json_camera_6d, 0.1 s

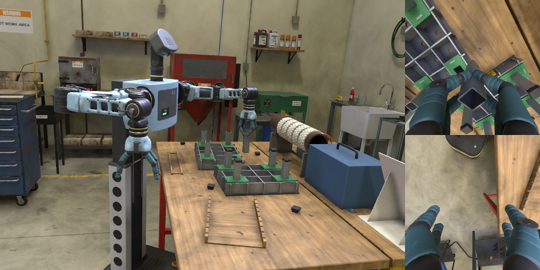R -217 129 1065, -6 97 25, 100 4 6, 112, tips 19 -64 131, 19 64 131, -19 64 131, -19 -64 131. L 245 -9 1743, -4 97 26, 89 16 -44, 0, tips 20 7 129, 19 -8 130, -19 -9 130, -19 10 130. Base. Camera 619, 6 -97 -25
{"right": {"position": [-0.217, 0.129, 1.065], "rotation": [-0.045, -0.257, 0.965, 0.997, 0.043, 0.058], "gripper": 0.112, "thumb": [0.019, -0.064, 0.131], "index": [0.019, 0.064, 0.131], "middle": [-0.019, 0.064, 0.131], "ring": [-0.019, -0.064, 0.131]}, "left": {"position": [0.245, -0.009, 1.743], "rotation": [0.463, -0.208, 0.861, 0.885, 0.155, -0.439], "gripper": 0.000, "thumb": [0.020, 0.007, 0.129], "index": [0.019, -0.008, 0.130], "middle": [-0.019, -0.009, 0.130], "ring": [-0.019, 0.010, 0.130]}, "base": [0.000, 0.000, 0.000]}

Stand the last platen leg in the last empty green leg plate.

{"right": {"position": [-0.217, 0.129, 1.065], "rotation": [-0.045, -0.256, 0.966, 0.997, 0.043, 0.058], "gripper": 0.112, "thumb": [0.019, -0.065, 0.131], "index": [0.019, 0.065, 0.131], "middle": [-0.019, 0.064, 0.131], "ring": [-0.019, -0.064, 0.131]}, "left": {"position": [0.201, -0.016, 1.741], "rotation": [0.609, -0.176, 0.773, 0.791, 0.196, -0.579], "gripper": 0.000, "thumb": [0.018, -0.016, 0.115], "index": [0.019, 0.028, 0.103], "middle": [-0.019, 0.027, 0.102], "ring": [-0.019, -0.027, 0.103]}, "base": [0.000, 0.000, 0.000]}
